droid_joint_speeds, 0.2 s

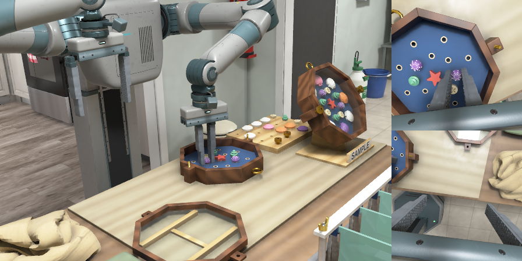R joints 112 69 -93 122 -74 100 -126, 462 -380 266, 0 0 -100, 0 -100 0, 128. L joints 96 1 -111 92 -85 68 -112, 536 -102 41, 1 0 -100, -37 -93 0, 21. Torso joints 654. Base. Camera 1359 -963 566, -66 66 -34, 72 69 -5

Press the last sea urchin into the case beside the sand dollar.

[0.00, 0.00, 0.00, 0.01, 0.00, 0.00, 0.01, 0.00, 0.08, 0.03, 0.06, 0.04, 0.08, 0.06, -0.01, 0.92, 0.000, 0.000, 0.000, 0.00]
